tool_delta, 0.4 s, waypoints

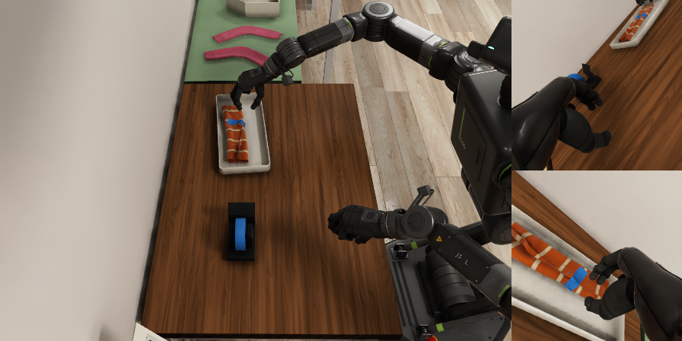R -41 1008 1203, -17 99 -2, -98 -17 -8, 27, tips 15 26 124, 24 68 125, 6 68 125, -10 40 66, -21 39 60. L 209 975 689, -23 96 14, 85 27 -46, 43, tips 15 -18 124, 24 -75 125, 6 -76 125, -10 -40 66, -22 -39 59. Base. Camera 1078, -1 74 68, 100 1 0

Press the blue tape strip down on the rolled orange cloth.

R514499508517500511500t500500500i500500500m500500500r500500500l500500500 L500500500500500500501t501500500i500500500m500501500r501500500l501500499 B500500500
